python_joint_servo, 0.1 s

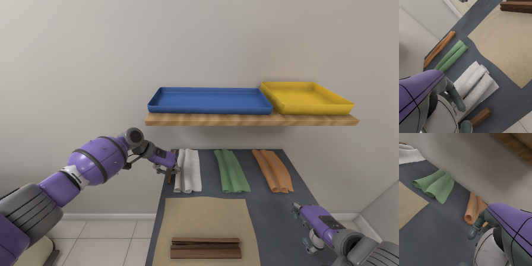R joints -5 53 6 138 16 -55 42, 382 -285 58, 18 0 -98, 98 1 18, 25, tips 16 19 106, 17 74 108, 6 43 74, -10 40 66. L joints 84 29 -57 59 91 -66 -79, 607 129 30, 17 0 -99, 0 100 0, 8, tips 17 -30 106, 18 -64 108, 7 -44 74, -10 -40 66. Torso joints 405. Base. Head 0 36. Camera 183 0 542, 81 0 -58, 0 -100 0
right.servo_j([-0.087, 0.922, 0.101, 2.412, 0.287, -0.966, 0.732])
right.gripper.move(0.025)
right.move_thumb(0.016, 0.019, 0.106)
right.move_index(0.017, 0.074, 0.108)
right.move_middle(0.006, 0.043, 0.074)
right.move_ring(-0.010, 0.040, 0.066)
left.servo_j([1.463, 0.502, -0.995, 1.028, 1.588, -1.151, -1.381])
left.gripper.move(0.008)
left.move_thumb(0.017, -0.030, 0.106)
left.move_index(0.018, -0.064, 0.108)
left.move_middle(0.007, -0.044, 0.074)
left.move_ring(-0.010, -0.040, 0.066)
torso.move(0.405)
base.move(0.000, 0.000, 0.000)
head.move(0.002, 0.622)

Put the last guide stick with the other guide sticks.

right.servo_j([-0.088, 0.922, 0.102, 2.412, 0.288, -0.964, 0.732])
right.move_ring(-0.010, 0.041, 0.065)
left.servo_j([1.522, 0.400, -0.984, 0.809, 1.597, -1.174, -1.494])
left.move_thumb(0.018, -0.030, 0.106)
left.move_index(0.018, -0.063, 0.108)
left.move_ring(-0.010, -0.040, 0.065)
head.move(0.004, 0.622)
